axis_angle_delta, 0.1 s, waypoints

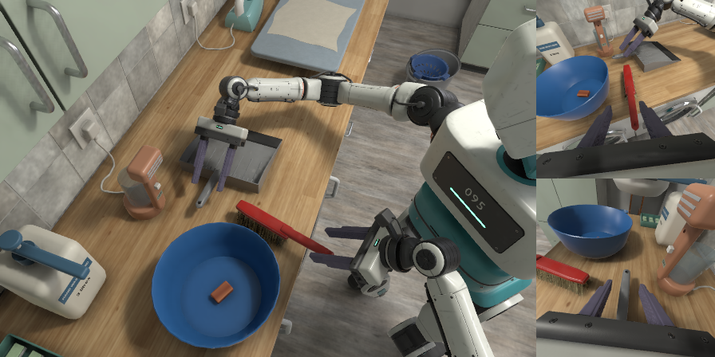R 578 -401 72, 55 55 -63, 71 -71 0, 62. L 406 -92 134, 40 -62 -68, -85 -53 -1, 62. Camera 673 179 919, -24 -51 -82, -91 42 0

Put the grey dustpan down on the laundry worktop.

right position: -0.7 -0.7 2.1; rotation: 0.29 0.91 0.28 0.3
left position: 0.0 0.0 0.0; rotation: -0.94 0.27 0.19 0.4
